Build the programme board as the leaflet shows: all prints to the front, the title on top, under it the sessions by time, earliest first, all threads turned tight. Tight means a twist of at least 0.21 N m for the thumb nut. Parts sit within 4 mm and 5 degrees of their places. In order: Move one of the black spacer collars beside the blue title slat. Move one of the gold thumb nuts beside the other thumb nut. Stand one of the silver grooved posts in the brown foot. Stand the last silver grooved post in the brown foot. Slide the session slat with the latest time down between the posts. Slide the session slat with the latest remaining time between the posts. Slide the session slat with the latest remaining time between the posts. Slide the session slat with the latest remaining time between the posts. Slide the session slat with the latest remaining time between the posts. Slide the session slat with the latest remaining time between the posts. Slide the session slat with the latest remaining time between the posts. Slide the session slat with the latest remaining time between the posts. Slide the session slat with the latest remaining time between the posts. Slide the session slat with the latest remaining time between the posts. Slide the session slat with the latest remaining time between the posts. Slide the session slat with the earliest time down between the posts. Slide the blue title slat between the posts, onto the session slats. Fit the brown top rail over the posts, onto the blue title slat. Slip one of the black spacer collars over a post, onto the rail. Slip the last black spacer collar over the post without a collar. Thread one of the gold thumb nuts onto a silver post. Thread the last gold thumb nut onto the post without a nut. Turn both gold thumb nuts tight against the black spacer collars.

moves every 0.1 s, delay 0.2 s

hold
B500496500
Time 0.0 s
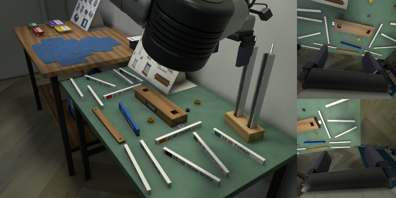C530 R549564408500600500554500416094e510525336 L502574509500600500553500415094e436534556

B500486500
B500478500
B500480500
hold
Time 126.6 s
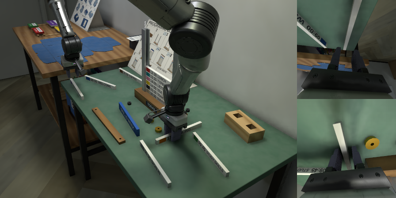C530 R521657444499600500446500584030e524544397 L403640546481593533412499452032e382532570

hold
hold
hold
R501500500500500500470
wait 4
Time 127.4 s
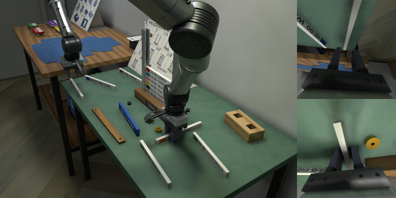C530 R521657444500600500446500584024e524543397 L403640546481593533412499452032e382532570

hold
hold
hold
R500494500
R500483500
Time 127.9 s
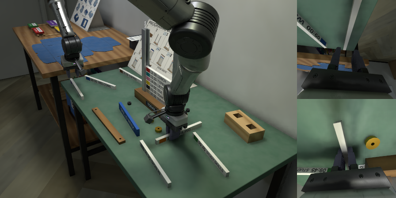C530 R521657444500600500446500584011e524543397 L403640546481593533412499452032e382532570

R498471501499503500500
R494460503498508499500
R487454506497517498500
R479454509495527498500
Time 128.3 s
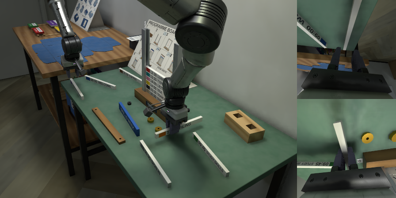C530 R521648444500600499449501586011e527539395 L403640546481593533412499452032e382532570

R473456512493533498500
R471457513492534499500
R472455516492535500500e504491511
R473453519492535501500
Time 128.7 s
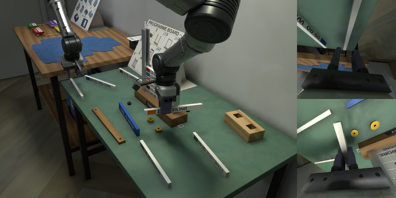C530 R512629448502600491486509599011e532532391 L403640546481593533412499452032e382532570

R476452525492534502500
R480452530492533502500
R485453536493530503500
R491454541495525503500
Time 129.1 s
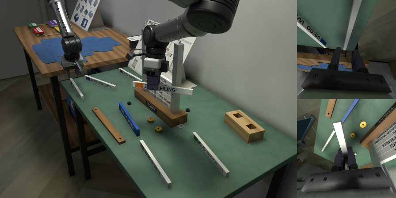C530 R500606458492598481539521589011e533528399 L403640546481593533412499452032e382532570

R495456544496522503500
R498458546496520503500e499485534
R500459547497519503500e497484536
R501459547498518503500e495485534
